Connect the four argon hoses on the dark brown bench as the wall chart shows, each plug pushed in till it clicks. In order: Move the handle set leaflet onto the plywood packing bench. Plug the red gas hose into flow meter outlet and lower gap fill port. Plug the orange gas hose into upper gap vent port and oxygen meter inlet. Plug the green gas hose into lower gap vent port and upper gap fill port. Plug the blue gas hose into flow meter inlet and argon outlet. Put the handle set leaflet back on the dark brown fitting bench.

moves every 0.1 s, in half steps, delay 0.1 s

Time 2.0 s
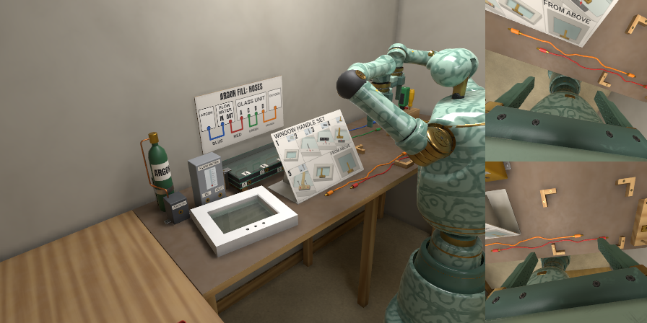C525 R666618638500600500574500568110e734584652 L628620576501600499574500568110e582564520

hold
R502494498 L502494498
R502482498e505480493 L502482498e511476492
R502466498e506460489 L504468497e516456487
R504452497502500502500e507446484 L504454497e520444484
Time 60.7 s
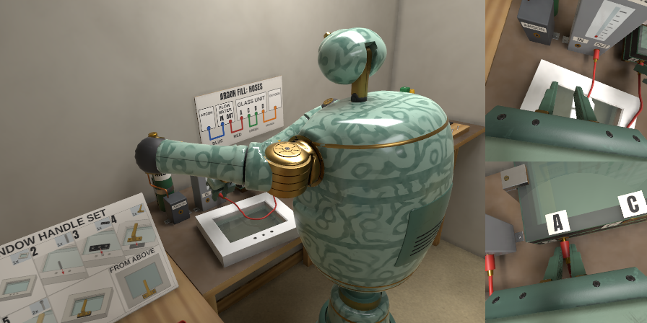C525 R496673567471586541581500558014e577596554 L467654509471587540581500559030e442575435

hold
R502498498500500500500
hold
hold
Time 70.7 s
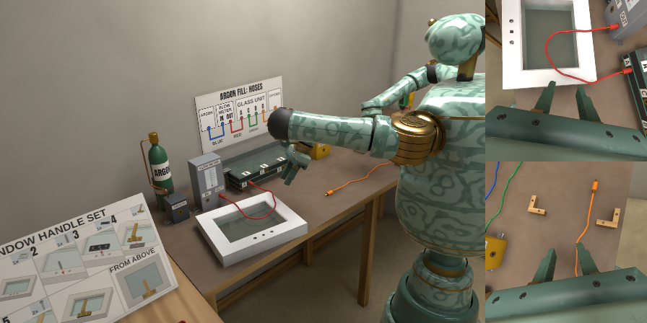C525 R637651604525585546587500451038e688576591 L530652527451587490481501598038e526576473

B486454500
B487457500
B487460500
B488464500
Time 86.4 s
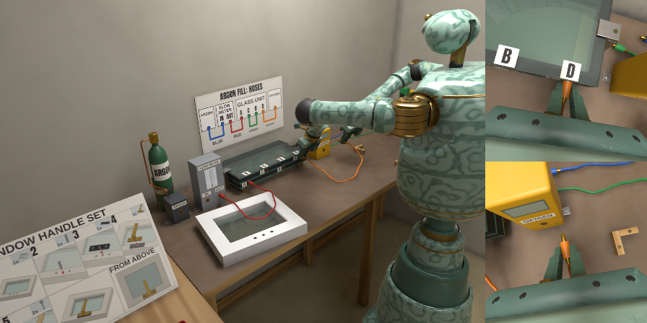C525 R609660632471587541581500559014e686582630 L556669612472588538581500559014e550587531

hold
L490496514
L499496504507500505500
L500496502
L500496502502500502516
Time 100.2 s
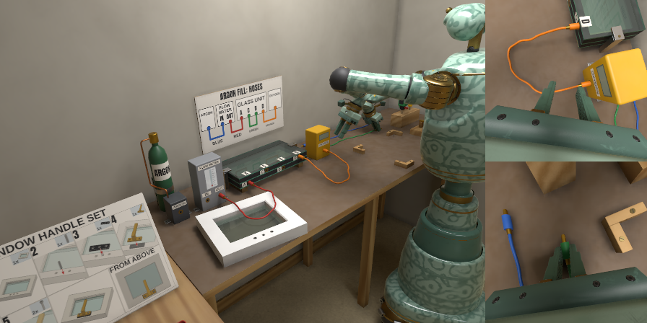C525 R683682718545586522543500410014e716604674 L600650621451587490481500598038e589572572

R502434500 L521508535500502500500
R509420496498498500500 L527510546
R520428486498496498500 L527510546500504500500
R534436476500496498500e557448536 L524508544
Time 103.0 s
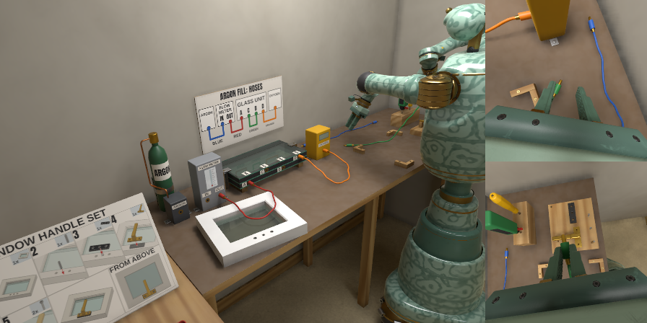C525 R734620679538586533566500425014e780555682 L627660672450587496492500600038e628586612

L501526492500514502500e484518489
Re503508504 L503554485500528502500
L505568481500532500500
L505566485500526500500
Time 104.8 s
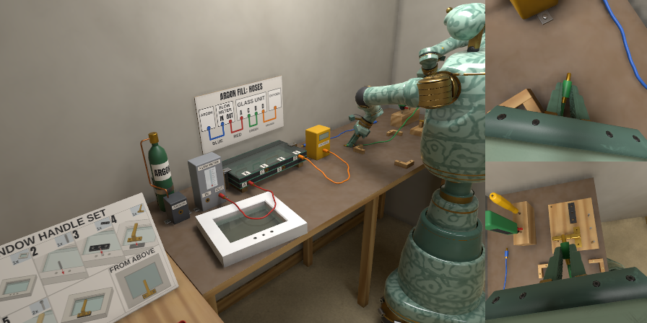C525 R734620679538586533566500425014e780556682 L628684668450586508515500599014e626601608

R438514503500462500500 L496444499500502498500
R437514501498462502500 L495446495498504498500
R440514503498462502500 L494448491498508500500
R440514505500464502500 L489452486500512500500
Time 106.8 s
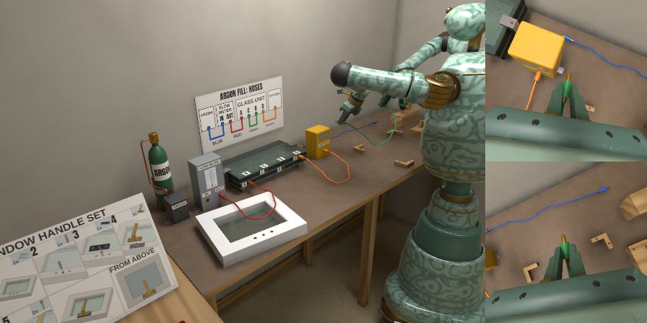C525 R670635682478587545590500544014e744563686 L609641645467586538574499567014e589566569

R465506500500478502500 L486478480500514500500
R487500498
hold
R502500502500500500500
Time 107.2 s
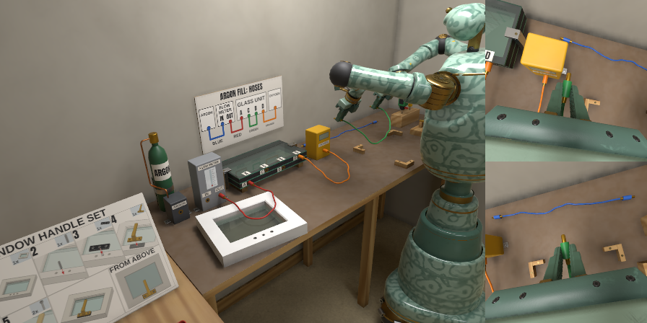C525 R662636682470587540581500559014e742565686 L606637641471587541581500558014e586564560

hold
hold
hold
L502498500
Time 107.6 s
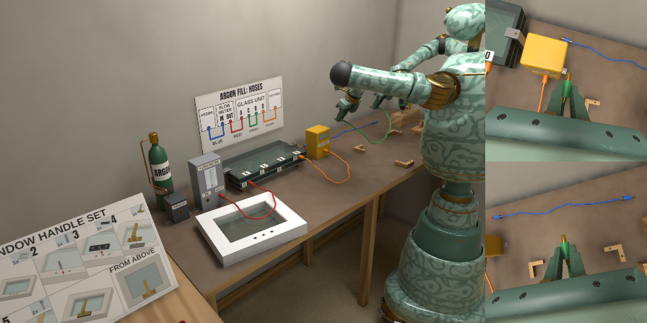C525 R662636682470587540581500559014e742565686 L606637641471587541581500559014e586564561

hold
B500502500
B499507500
B498512500
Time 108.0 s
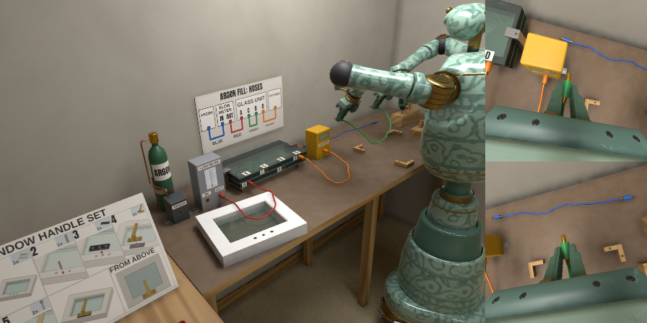C525 R662636682470587540581501559014e742565686 L606637641471587540581500559014e586564561

B498518500
B497523501
B496528501
B496532501
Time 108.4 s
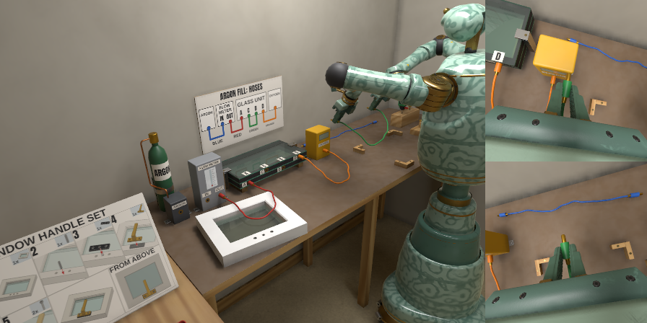C525 R657636677470587540581501559014e737565681 L601637636471587540581500559014e581564556

B495536500
B495540500
B494544500
B494548501
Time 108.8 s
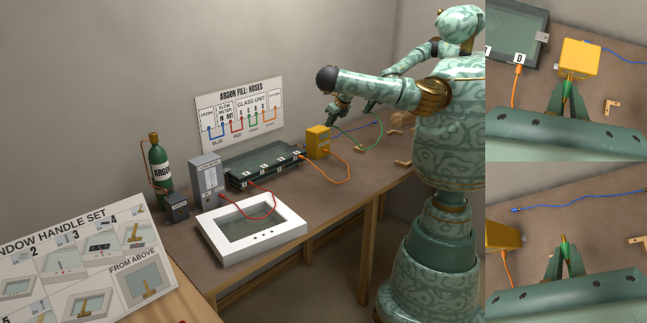C525 R645636665470587540581500559014e726565671 L588637624471587540581500559014e570564545

B493551501
B493553501
B493555501
B493556501
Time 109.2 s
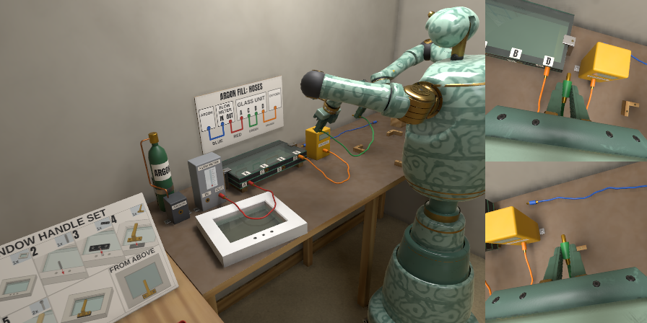C525 R629636650470587540581500559014e710565657 L572637609471587540581500559014e555564530

B492557501
B492558501
B492558501
B493557501
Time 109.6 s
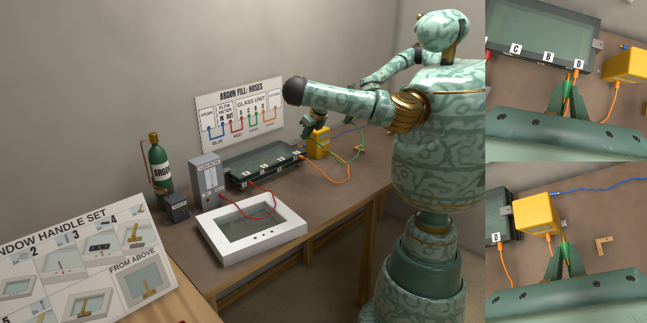C525 R611636633470587540580500559014e692565640 L555637591471587540580500559014e538564513

B493556501
B493554500
B493552500
B493550501
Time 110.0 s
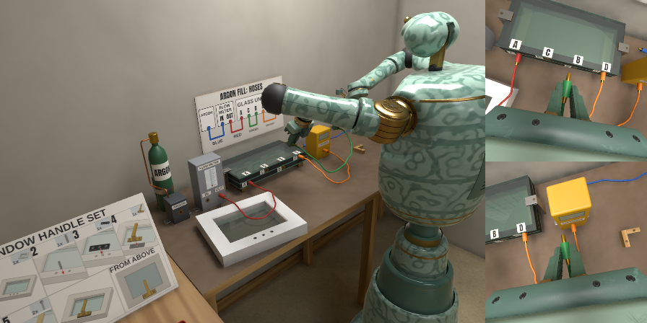C525 R594636617470587540580500559014e675565624 L538637575471587540580500559014e521564497

B494547501
B495543501
R502500500 B495539501
B495535501
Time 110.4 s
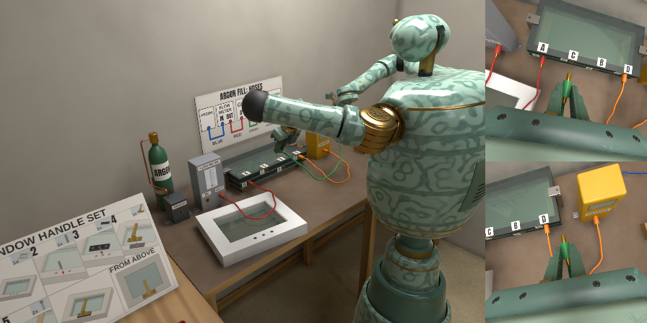C525 R580636603470587540580500560014e660565610 L523637561470587540580500560014e506564483

B496531500
B497526500
B497521500
B498516500
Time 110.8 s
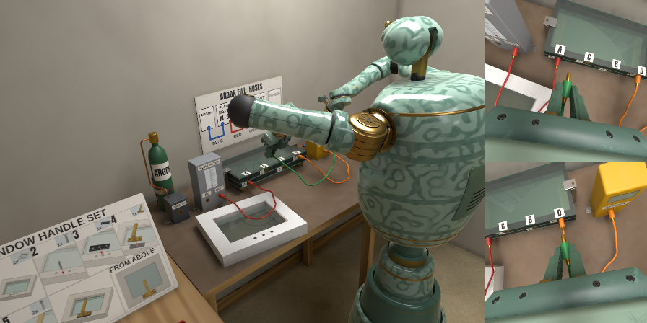C525 R571636594470587540580500560014e651565601 L514637553470587540580500560014e497564473

B498511500
hold
hold
hold
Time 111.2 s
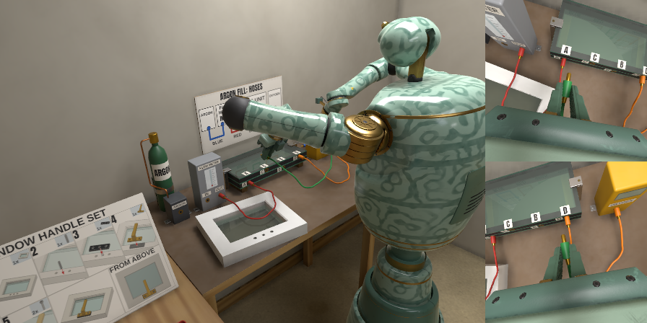C525 R568636592470587540580500560014e647565597 L512637550470587540580500560014e493564470

hold
hold
hold
hold
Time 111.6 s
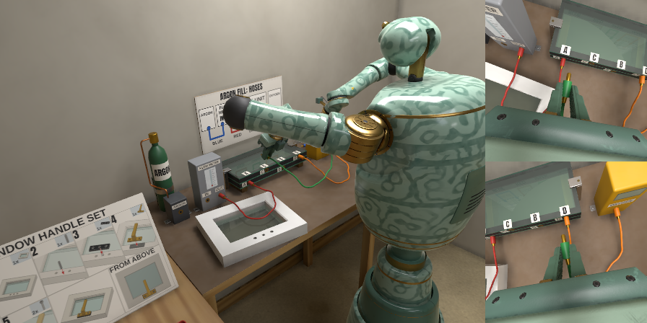C525 R568636592470587540580500560014e647565597 L512637550470587540580500560014e494564470

hold
hold
R496514503 L510524521
R491530506 L518548542
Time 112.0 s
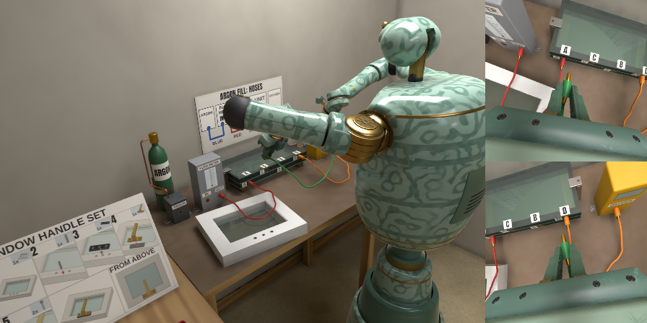C525 R568637592470587540580500560014e647565597 L512637550470587540580500560014e494564470

R490540510 L522560555
R490538510 L522558555500502500500
R489536508 L524556553
R489536506 L524558553
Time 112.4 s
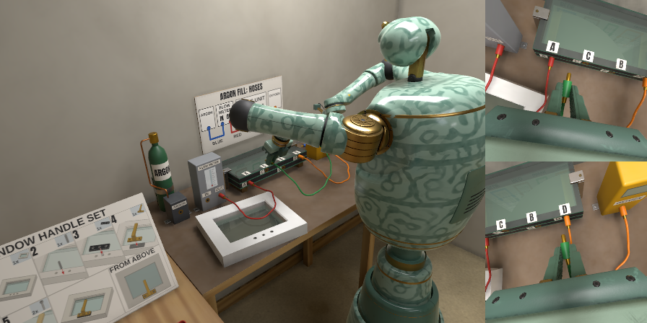C525 R566645594470587540580500560014e645570598 L517650561470587540580500559014e497570482

R489538508500502500500 L524558553
R489538508 L521556551
R489536508 L516550544502502500500
R489536508 L508544533
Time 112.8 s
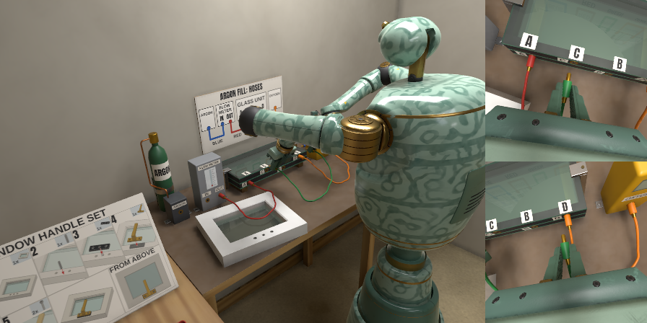C525 R563653596471587540581500559014e642575597 L521662572470587540580500559014e503579494

R489538508 L498538523
R491534508 L493532516
R494522503 L494518509
hold
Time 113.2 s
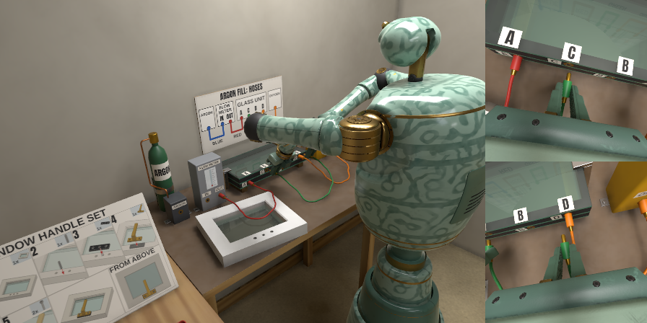C525 R561660598470587540581500559014e639581597 L520670577471587540581500559014e506586499

hold
hold
hold
L496498499
L492496499
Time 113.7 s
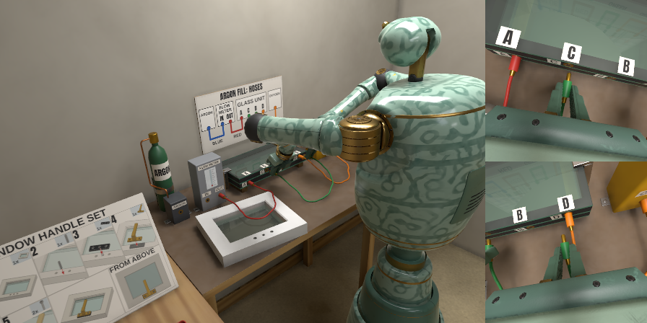C525 R561661598470587540581500559014e639581597 L520670577471587541581500559014e506587499

L490494502
L491496506
L493498507
L496500509
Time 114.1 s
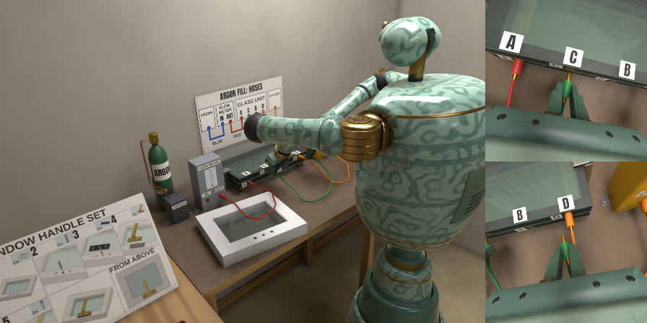C525 R561661598470587540581500559014e639581597 L518669578471587541581500559014e506586499

L496498509
L494498509
L493498507
L493498507500500502500
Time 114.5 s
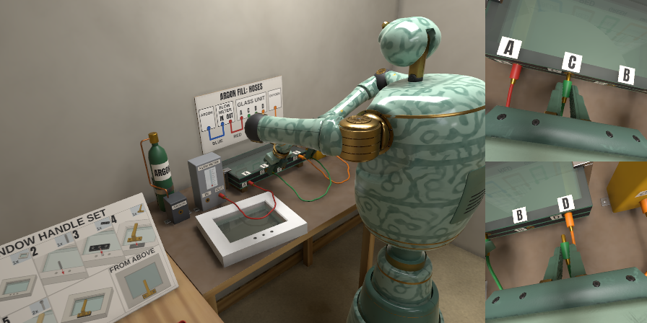C525 R561661598470587540581500559014e639581597 L517669580471587540581500559014e506587499

L494496509
L492496512
L490496514
L490496514
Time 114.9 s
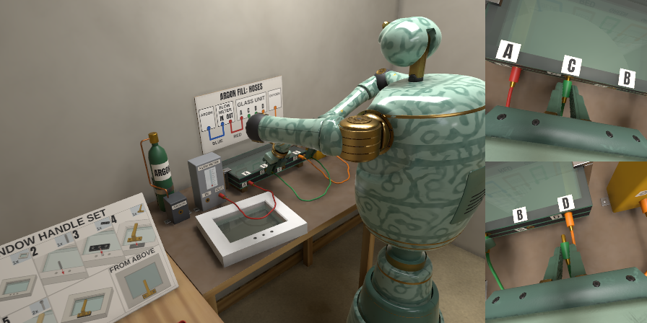C525 R561661598470587540581500559014e639581597 L516669581471587540581500559014e507587500

L500500500500500500500
L500498500502500502500
hold
hold
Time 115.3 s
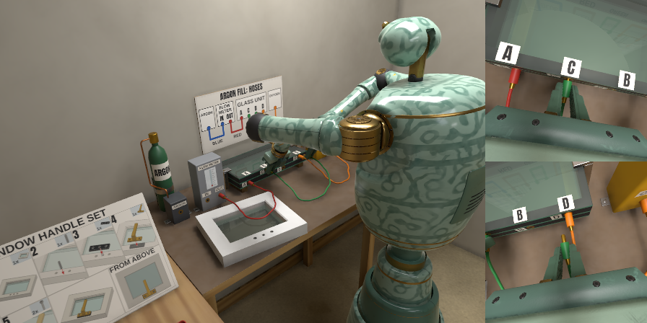C525 R561661598470587540581500559014e639581597 L516669581471587540581500559014e507587500

hold
hold
hold
L497496507
L492496512
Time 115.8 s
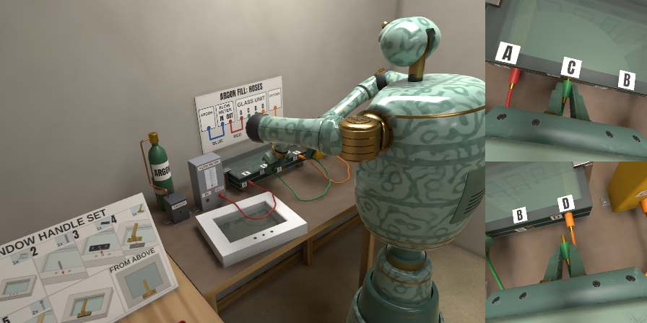C525 R561661598470587540581500559014e639581597 L516669581471587540581500559014e507587500

L487496519
L484496523
L480496526
L482496524
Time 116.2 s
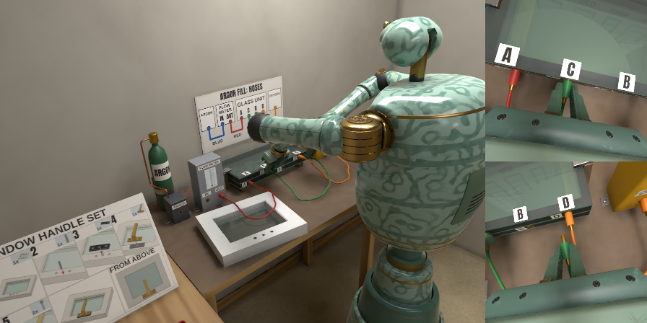C525 R561660597470587540581500559014e639581597 L515669582472588538581500559014e508587501

hold
hold
hold
L490496512
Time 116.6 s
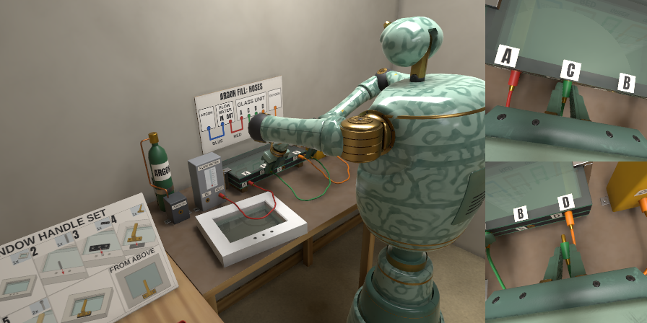C525 R561660597470586540581500559014e639581597 L515669582472588538581500559014e509588502

L497496505
L498496502
L498496502504500501516
hold
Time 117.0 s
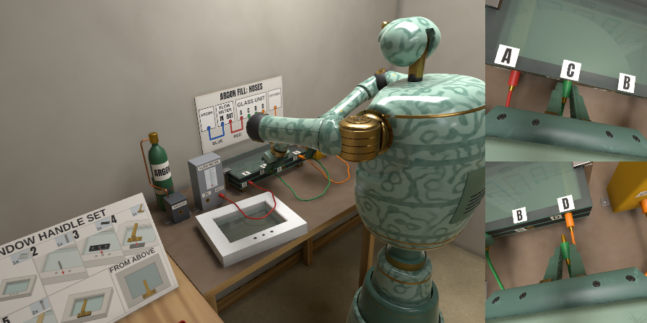C525 R561661598470587540581500559014e639581597 L515669582471587539581500559014e508587501

hold
hold
L502496498
L505478493
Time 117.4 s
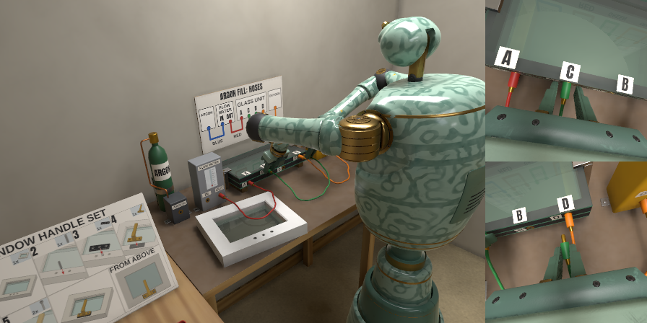C525 R561661598470587540581500559014e639581597 L515669583471587540581500559030e508587501

L508460490
L510450488
R495500497 L507450482
R467510488 L493458461
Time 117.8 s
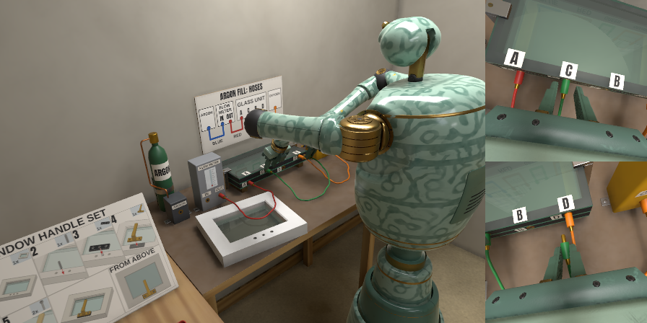C525 R561661598470587540581500559014e639581597 L516662581471587540581500559030e506582499

R437522477 L480466436
R421526469 L472472422
R421526469 L469472420
R433528478500500500500 L472472422
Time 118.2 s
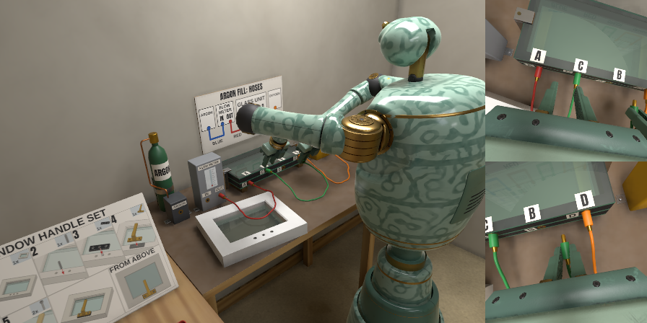C525 R550665594471587540581500559014e628585592 L513655570471587540581500559030e500575489

R449530487 L474472421
R467532500 L473470419
R483530509 L474472425
R494520509 L483484452
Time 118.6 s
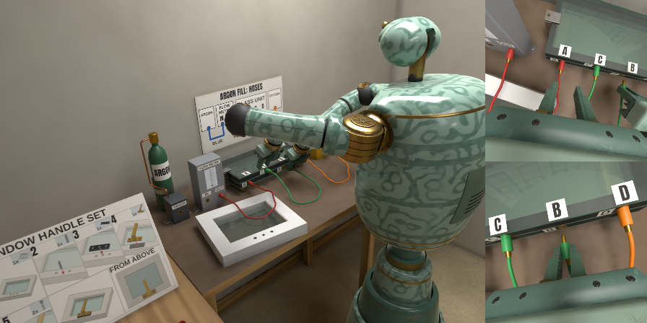C525 R539671591471587540581500559014e618592585 L507648554471587541581499559030e493570473

L495494483
L500500498
hold
hold
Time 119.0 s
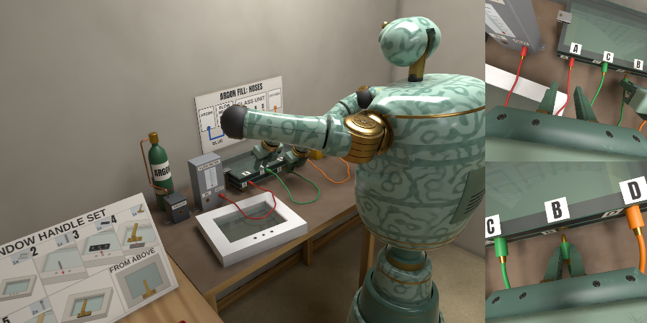C525 R538674593471587540581500559014e617594584 L505646548471587540581500559030e492569466

hold
hold
R503494504502500502500
R501494506
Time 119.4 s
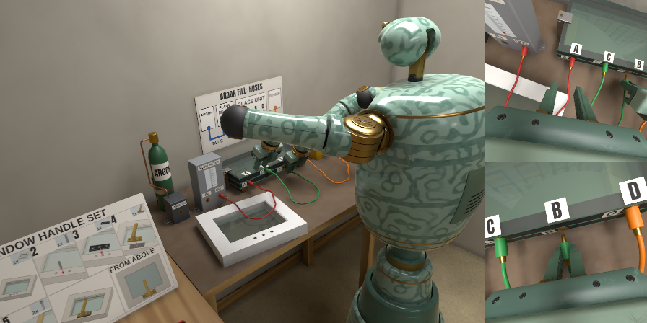C525 R538674593471587540581500559014e617594584 L505646547471587540581500559030e492569466

R497496507
R495498507
R496498509
R496498509
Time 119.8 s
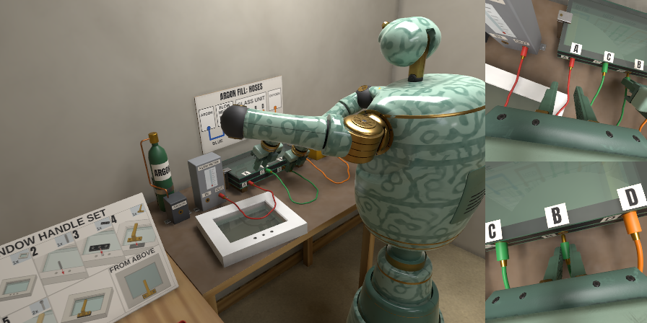C525 R537673594470586541581500559014e617594584 L505646547471587540581500559030e492569466

R495500507
R493500507
R493498507
R492498510
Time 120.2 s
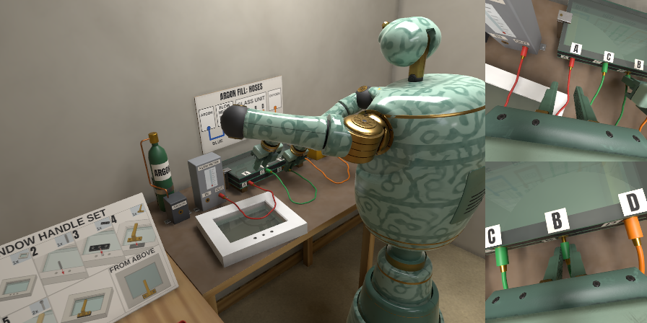C525 R536673596471587541581500559014e617594584 L505646547471587540581500559030e492569466

R490498512
R490498514
R490498512
R500500500500500500500
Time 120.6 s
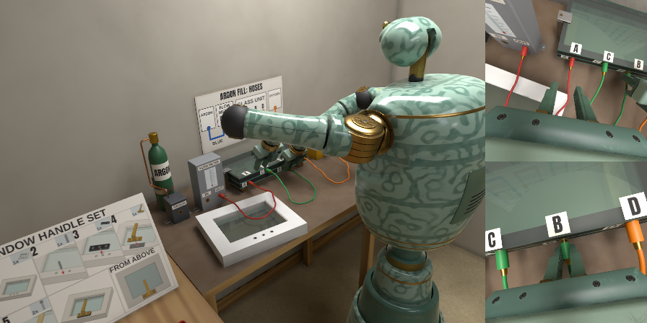C525 R536673597471587540581500559014e616595583 L506646547471587540581500559030e492569466

R500500498502500502500
hold
hold
R500498500
